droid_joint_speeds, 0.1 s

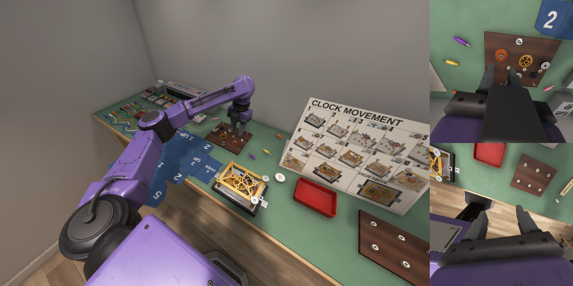R joints 151 58 69 109 75 143 -31, 370 -247 315, 0 0 -100, 46 -89 0, 62. L joints 88 36 103 72 -50 -126 -107, 606 225 86, -1 0 -100, 12 99 0, 33. Torso joints 671. Base. Head 32 46. Camera 118 43 538, 58 37 -72, 53 -85 0

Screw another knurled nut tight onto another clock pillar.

[0.01, 0.00, 0.00, -0.01, 0.00, 0.01, -0.01, 0.34, -0.09, -0.22, 0.10, -0.74, -0.32, 0.16, -0.41, 0.65, -0.002, 0.000, 0.000, 0.00, 0.00, 0.00]
